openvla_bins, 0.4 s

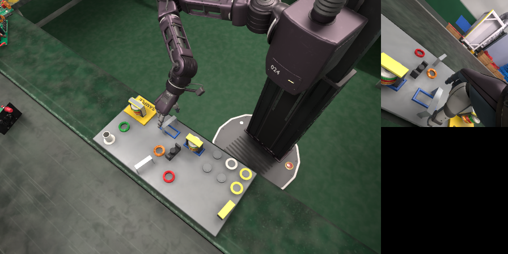R -77 -32 900, 0 48 88, -71 62 -34, 52, tips 12 -5 105, 12 83 106, 5 36 62, -8 34 55, -18 33 50. Base. Camera 1617, 0 -48 -87

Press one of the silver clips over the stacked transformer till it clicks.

128 129 131 128 128 130 163 128 128 128 128 128 128 128 128 128 128 128 128 128 128 128 128 128 128
